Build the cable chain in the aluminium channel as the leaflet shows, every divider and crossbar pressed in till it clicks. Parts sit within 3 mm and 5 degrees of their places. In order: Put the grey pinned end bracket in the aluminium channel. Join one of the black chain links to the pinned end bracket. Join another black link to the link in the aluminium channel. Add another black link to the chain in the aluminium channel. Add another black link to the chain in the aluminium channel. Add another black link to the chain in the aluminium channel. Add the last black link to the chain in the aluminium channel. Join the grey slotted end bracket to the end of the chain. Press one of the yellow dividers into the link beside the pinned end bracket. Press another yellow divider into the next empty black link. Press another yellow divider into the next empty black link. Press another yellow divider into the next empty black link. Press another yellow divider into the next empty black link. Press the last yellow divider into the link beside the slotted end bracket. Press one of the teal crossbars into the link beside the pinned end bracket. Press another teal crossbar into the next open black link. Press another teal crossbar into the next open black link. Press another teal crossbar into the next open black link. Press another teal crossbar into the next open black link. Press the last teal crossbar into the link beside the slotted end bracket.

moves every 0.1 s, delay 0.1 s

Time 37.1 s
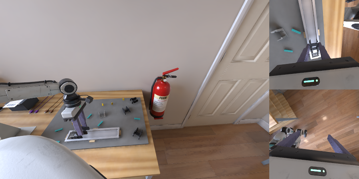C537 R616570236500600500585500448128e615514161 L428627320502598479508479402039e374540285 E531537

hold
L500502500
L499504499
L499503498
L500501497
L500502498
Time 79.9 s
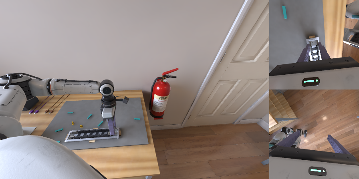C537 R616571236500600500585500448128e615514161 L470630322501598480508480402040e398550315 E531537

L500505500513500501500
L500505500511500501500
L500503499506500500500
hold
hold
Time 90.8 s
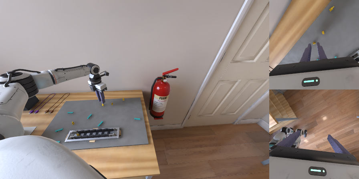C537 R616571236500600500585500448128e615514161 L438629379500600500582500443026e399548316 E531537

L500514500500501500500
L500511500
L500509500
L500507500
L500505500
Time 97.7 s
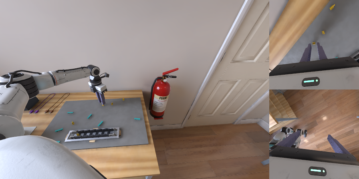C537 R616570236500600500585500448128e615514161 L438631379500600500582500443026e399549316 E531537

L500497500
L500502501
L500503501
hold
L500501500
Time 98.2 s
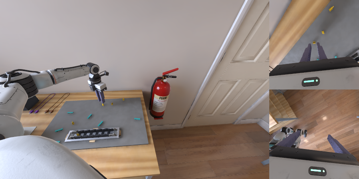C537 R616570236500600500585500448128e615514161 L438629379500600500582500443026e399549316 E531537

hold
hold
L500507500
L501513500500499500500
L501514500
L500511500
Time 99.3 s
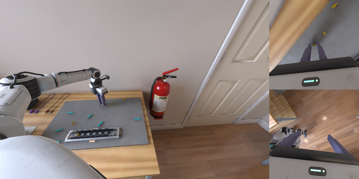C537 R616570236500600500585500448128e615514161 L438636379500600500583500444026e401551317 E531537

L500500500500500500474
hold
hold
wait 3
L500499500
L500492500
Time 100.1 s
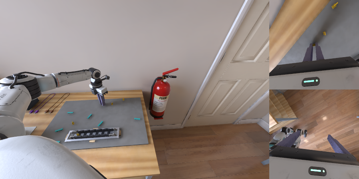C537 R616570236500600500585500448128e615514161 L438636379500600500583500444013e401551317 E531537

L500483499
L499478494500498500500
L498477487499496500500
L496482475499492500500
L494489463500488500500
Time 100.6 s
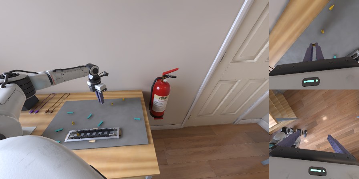C537 R616570236500600500585500448128e615514161 L438628376500600500584500446013e397548314 E531537

L492495453500485500500
L491498447499483499500
L490500445498483499500
L491501445499483500500
L491501445499482500500e478487465
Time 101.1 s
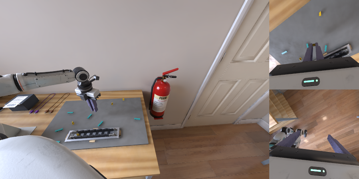C537 R616570236500600500585500448128e615514161 L434624354500600501595500469013e382541298 E531537

L491501446499482499500e481488462
L492501450499484499500e486489466
L493503457498487500500
L496506470499491500500
L497510482499494500500
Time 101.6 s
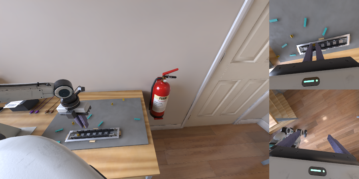C537 R616571236500600500585500448128e615514162 L429625324500600501600500502013e373535279 E531537

L498507492
hold
hold
hold
L500506500
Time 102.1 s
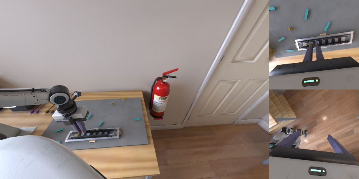C537 R616571236500600500585500448128e615514161 L428628319500600500600500507013e372534277 E531537

L500511499
L500513499
L500512500
L500509500
L500506500
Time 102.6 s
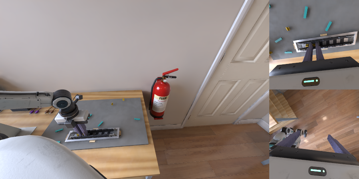C537 R616571236500600500585500448128e615514161 L428634318500600500600500507013e373534279 E531537

L500505500
L500505500
L500507500
L500509500
hold
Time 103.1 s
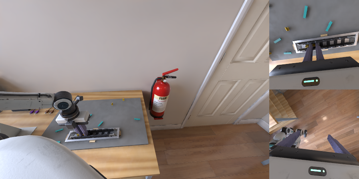C537 R616571236500600500585500448128e615515162 L428635319500600500600500507013e373534280 E531537

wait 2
L500505500
L500502500
L500501500
L500501500500500500510
L500500500500500500508
hold
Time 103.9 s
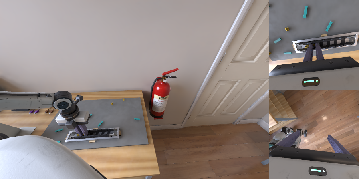C537 R616571236500600500585500448128e615514162 L428635319500600500600500507013e373534280 E531537

hold
L500499500
L500491500
L500482500
L497481501500503500500
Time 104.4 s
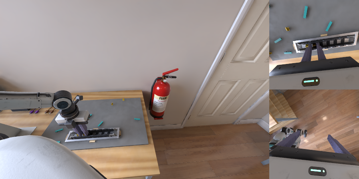C537 R616571236500600500585500448128e615514161 L428633319500600500600500507021e373534279 E531537

L494485504500509500505
L489492509500516500500e498501492
L484497513500523500500
L479500515500530500500
L476500517500534500500
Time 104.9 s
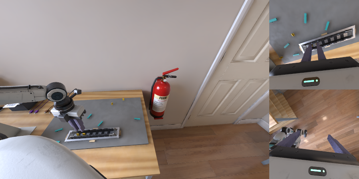C537 R616570236500600500585500448128e615514161 L423626322500600500599500484021e371532274 E531537

L475500518500535500500
L475500518500536500500
L475501518501536500500e499502498
L476501517501535501500e499503499
L478501516500532501500
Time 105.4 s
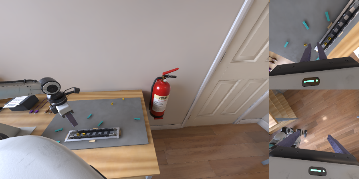C537 R616570236500600500585500448128e615514161 L410626332501600500568499426026e371532273 E531537

L481502514500527501500
L487505510501519500500
L492507505501512500500
L496505502500506501500
L499502501
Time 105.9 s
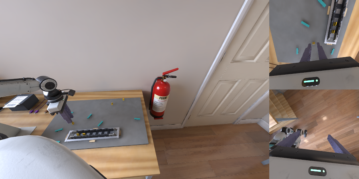C537 R616570236500600500585500448128e615514161 L401628338501600500531500405026e372532275 E531537

hold
hold
L500507500
L500513500
L500513501
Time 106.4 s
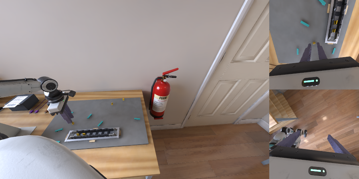C537 R616570236500600500585500448128e615514162 L401629339500600500528500404026e372532276 E531537

L500511500
L500509500
L500507500
L500504500
L500502500501500499474
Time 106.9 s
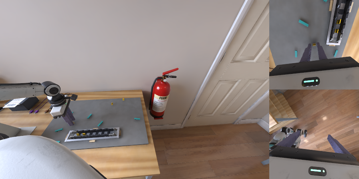C537 R616570236500600500585500448128e615514161 L401636339500600500528500404026e373533279 E531537

L500501500
L500500500500500500500
hold
hold
hold
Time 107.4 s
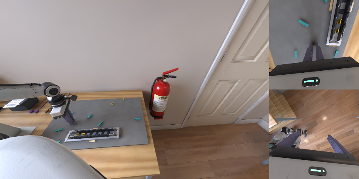C537 R616570236500600500585500448128e615514161 L401636339500600500528500404013e372533278 E531537

L500499500
L500492500
L501483499500499500500
L504478497500496500500
L508477496500492500500e497500490
L515483493499484500500
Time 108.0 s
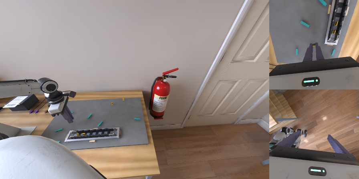C537 R616570236500600500585500448128e615514161 L401630338500600501531501405013e372532276 E531537

L521490488499476500500
L527495485500470500500
L531498484500467500500
L533500483499465499500
L533500483499464499500
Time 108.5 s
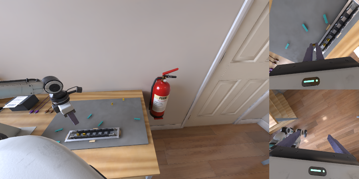C537 R616571236500600500585500448128e615514162 L416624331499600500575501434013e372532275 E531537

L532500482500464499500e503506509
L532501482500465500500e503508511
L529502485500468500500
L525503487499473499500
L517506491499481499500
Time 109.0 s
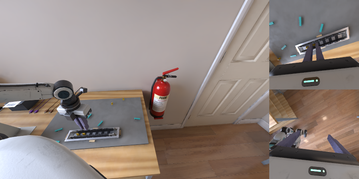C537 R616570236500600500585500448128e615514162 L431624322499600501599501487013e373534281 E531537

L510509494500488499500
L505506497
L502502499500499500500
L500500500
hold
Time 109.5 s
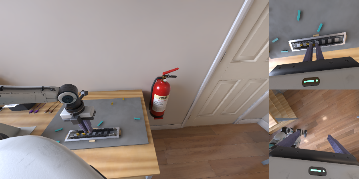C537 R616570236500600500585500448128e615514162 L437627319500600500600500507013e374535284 E531537

hold
hold
L500506500
L500511500500499500500
L500513500
L500511500
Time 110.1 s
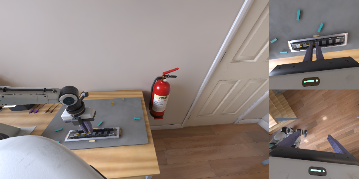C537 R616570236500600500585500448128e615514162 L436629319500600500600500508013e375536285 E531537

L500509500
L500506500
L500505500
L500505500
L500507500
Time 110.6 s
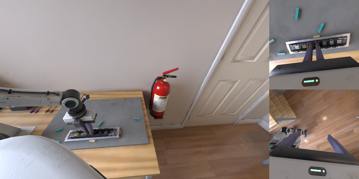C537 R616570236500600500585500448128e615514162 L436634320500600500600500508013e376536287 E531537

L500509500
hold
hold
L500505500
L500502499
L500501500
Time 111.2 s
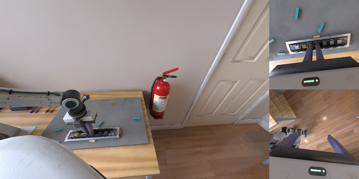C537 R616570236500600500585500448128e615514162 L436634320500600500600500508013e376536287 E531537

L500500500500500500510
L500500500500500500508
hold
hold
hold
hold
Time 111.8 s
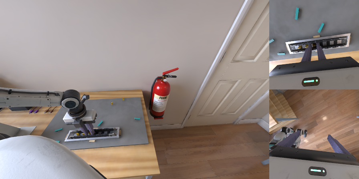C537 R616570236500600500585500448128e615514162 L436634319500600500600500508021e376536287 E531537

L500499500
L500491500
L500482501
L502481506500497500500
L504485513500493500505
L508492526500487500500
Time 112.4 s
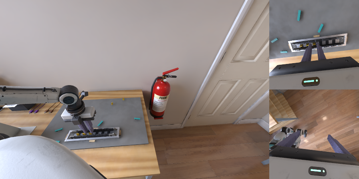C537 R616570236500600500585500448128e615514162 L437628321500600500600500510021e375536285 E531537

L512498538500481500500
L515500548499476500500
L516500554500473500500
L518500556501472500500e527513537
L518500556501472500500e531508536
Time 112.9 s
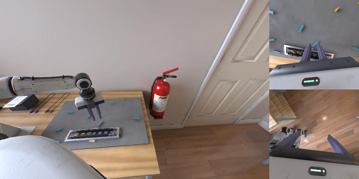C537 R616570236500600500585500448128e615514161 L442626339500600499591500541026e383543300 E531537

L517500557501472500500e533508533
L516501556501472500500
L515500551501475500500
L513501543501479501500
L509505531502485501500
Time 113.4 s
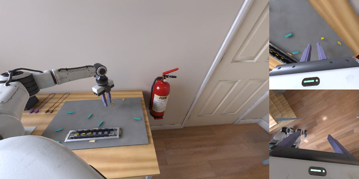C537 R616570236500600500585500448128e615514161 L453626372501600498554501584026e402548318 E531537

L505509519502491500500
L501507509502496500500
hold
hold
L499500500500500500500
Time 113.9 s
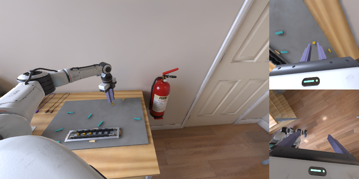C537 R616570236500600500585500448128e615514161 L456629382500600500539500592026e410550323 E531537

hold
hold
L500507500500499500500
L499513500500498500500
L499514500
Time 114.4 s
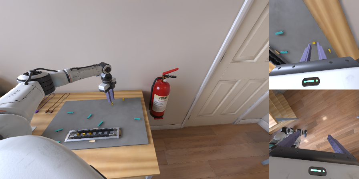C537 R616570236500600500585500448128e615514161 L456629382500600500539500592026e410551323 E531537

L500511500
L501509500
L501507500
L500505500
L499502500500500500474
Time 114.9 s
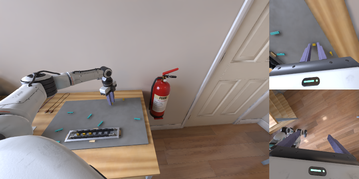C537 R616570236500600500585500448128e615514161 L456636382500600500538500593026e411553323 E531537

hold
L500500500
hold
hold
hold
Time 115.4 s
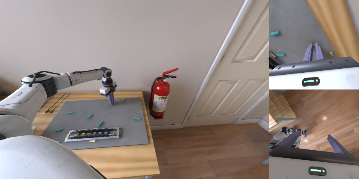C537 R616570236500600500585500448128e615514161 L455636382500600500538500593013e411553323 E531537

L500499500
L500491500
L500483499
L499478494500503500500
L498477487500507500500
L496482475500513500500
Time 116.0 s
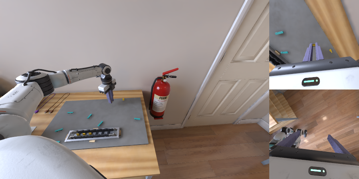C537 R616570236500600500585500448128e615514161 L455630380500600500539500592013e409551322 E531537

L493489462499519500500
L491495452499524500500
L491499446499528500500
L491501444499529500500
L490501444498529500500
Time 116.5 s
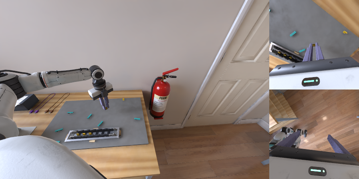C537 R616570236500600500585500448128e615514162 L451624356500600501575499566013e394547311 E531537

L490501444498529500500
L491501445499529500500
L492501449499526500500
L493502456499522500500
L495506469499516500500
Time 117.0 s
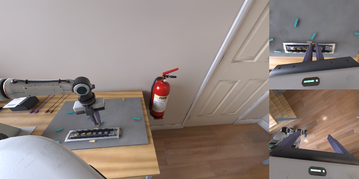C537 R616570236500600500585500448128e615514162 L446624327500600501598499520013e381541296 E531537

L497510482499509500500
L499508492499504500500
hold
hold
hold
L500506500
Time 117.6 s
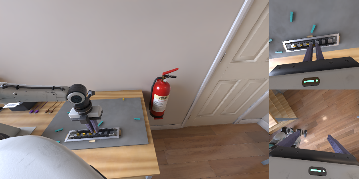C537 R616570236500600500585500448128e615514161 L445627320500600500600500507013e378539292 E531537

L500511500
L500513500
L500512500
L500509500
L499506500
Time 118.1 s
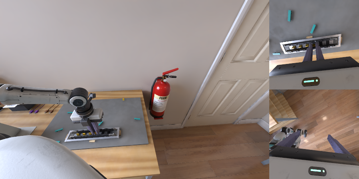C537 R616570236500600500585500448128e615514161 L445633320500600500600500508013e379540294 E531537

L500505500
L500505500
L500507500
L500509500
hold
